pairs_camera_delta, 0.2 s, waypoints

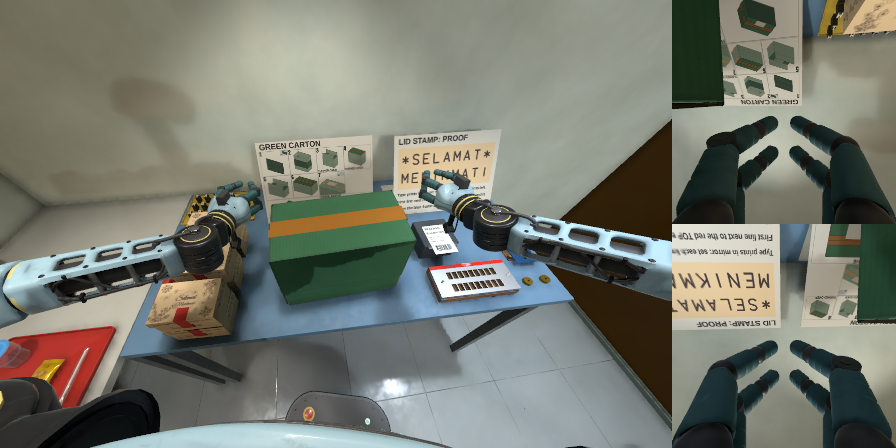R 255 -117 597, -18 -57 80, -98 13 -13, 12, tips 18 -14 131, 19 14 131, -19 14 131, -19 -13 131. L -230 -83 573, 3 -57 82, -100 -4 1, 12, tips 19 14 131, 19 -14 131, -19 -14 131, -19 14 131. Base. Head 6 49. Camera 669, 0 -66 -75

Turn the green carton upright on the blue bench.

R: position x=-20 y=+25 z=+44 rotation rx=+7.9 ry=-3.6 rz=-1.4 grip=-1 thumb thumb_x=+0 thumb_y=+0 thumb_z=+0 index index_x=+0 index_y=+0 index_z=+0 middle middle_x=+0 middle_y=+0 middle_z=+0 ring ring_x=+0 ring_y=+0 ring_z=+0 | L: position x=-10 y=+48 z=+25 rotation rx=+8.4 ry=-3.9 rz=-4.9 grip=-1 thumb thumb_x=+0 thumb_y=+0 thumb_z=+0 index index_x=+0 index_y=+0 index_z=+0 middle middle_x=+0 middle_y=+0 middle_z=+0 ring ring_x=+0 ring_y=+0 ring_z=+0 | base forward=+0 left=-1 turn_left=-0.1 | head pan=+0.1 tilt=+0.0
